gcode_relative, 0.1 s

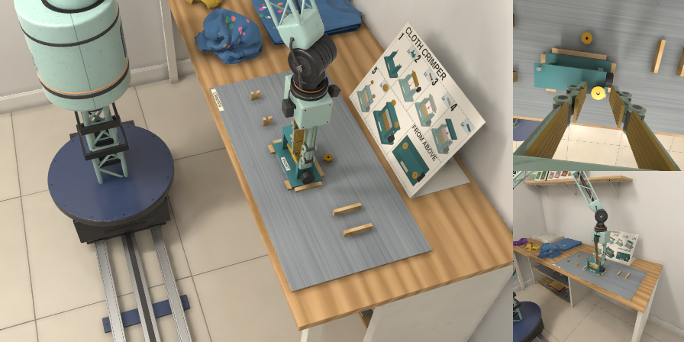R 483 -670 126, 0 0 -100, -4 -100 0, 46. Base. Camera -24 -1633 1385, 23 58 -78, 94 -35 2

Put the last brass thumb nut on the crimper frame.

G91 G1 X0.8 Y0.6 Z4.1 A0.0 B0.0 C0.0 S50.4
